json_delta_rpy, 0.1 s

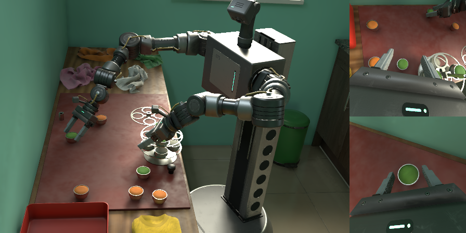R 780 -152 46, 68 21 -71, 29 -96 0, 73. L 590 191 186, 52 -48 -71, -68 -73 0, 73. Base. Camera 1169 1423 1083, -43 -75 -50, -89 45 8

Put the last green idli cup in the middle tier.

{"right": {"grip": 0.40}}
